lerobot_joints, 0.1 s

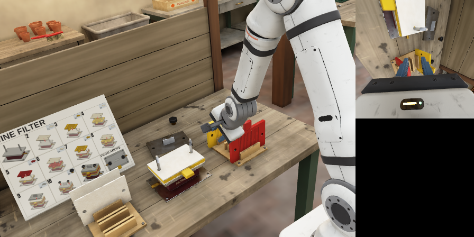R joints 94 23 134 4 -17 -100, 18 -514 170, -7 -64 -77, 6 -77 64, 34. Torso joints 565. Base. Camera 498 213 771, -37 -78 -52, -86 49 -14
{"j1.pos": 94.2, "j2.pos": 23.5, "j3.pos": 133.6, "j4.pos": 3.9, "j5.pos": -17.0, "j6.pos": -100.2, "grip.pos": 31, "t1.pos": 565.0, "forward.pos": 0.0, "left.pos": 0.0, "turn_left.pos": 0.0}

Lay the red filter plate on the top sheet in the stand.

{"j1.pos": 98.5, "j2.pos": 23.1, "j3.pos": 126.2, "j4.pos": 1.4, "j5.pos": 0.6, "j6.pos": -101.7, "grip.pos": 31, "t1.pos": 564.9, "forward.pos": 0.0, "left.pos": 0.0, "turn_left.pos": 0.0}
